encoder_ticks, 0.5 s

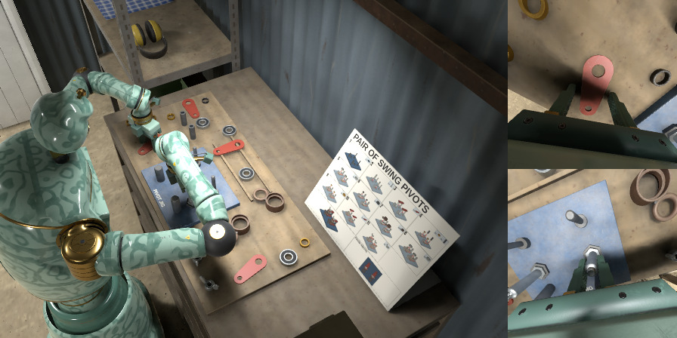R joints 101 23 -75 120 -141 132 51, 419 -56 92, 13 -1 -99, -6 -100 0, 19. L joints 74 63 -57 137 133 -130 -38, 376 258 27, 0 0 -100, 43 -90 0, 60. Torso joints 229. Base. Camera 207 -960 1233, 28 59 -75, 90 -44 -1
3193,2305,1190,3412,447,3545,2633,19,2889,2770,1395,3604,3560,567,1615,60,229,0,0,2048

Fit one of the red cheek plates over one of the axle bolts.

3192,2306,1191,3414,448,3544,2633,0,2884,2773,1398,3605,3557,570,1611,20,229,0,0,2048
